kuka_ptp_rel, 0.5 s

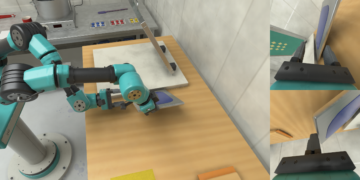R joints -5 59 44 -20 48 2, 917 -247 163, 51 9 -86, -13 99 3, 0. L joints -33 66 80 43 -65 79, 774 -115 100, 99 10 -2, 4 -52 -85, 55. Camera 798 -706 784, 5 68 -73, 100 -8 0

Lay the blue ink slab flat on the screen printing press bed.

R: PTP_REL {A1 -0.26, A2 0.03, A3 -0.45, A4 -0.03, A5 0.48, A6 0.13}
R: GRIP(0.3)
L: PTP_REL {A1 -1.16, A2 5.29, A3 -8.96, A4 2.87, A5 0.45, A6 -1.52}
